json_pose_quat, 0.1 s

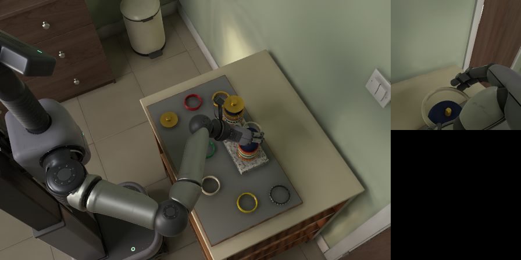R 621 -144 1004, 59 30 -74, 52 -85 7, 63, tips 13 0 104, 20 75 106, 6 77 105, -8 35 49. Base. Camera 272 -633 2117, 15 45 -88, 92 -39 -5
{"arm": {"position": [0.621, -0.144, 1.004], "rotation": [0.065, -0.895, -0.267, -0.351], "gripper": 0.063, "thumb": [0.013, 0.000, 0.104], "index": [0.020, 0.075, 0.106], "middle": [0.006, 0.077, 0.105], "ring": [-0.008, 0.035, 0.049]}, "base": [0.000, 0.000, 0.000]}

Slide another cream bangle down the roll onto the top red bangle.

{"arm": {"position": [0.621, -0.145, 1.001], "rotation": [0.065, -0.895, -0.267, -0.352], "gripper": 0.049, "thumb": [0.013, 0.005, 0.105], "middle": [0.006, 0.072, 0.105]}}
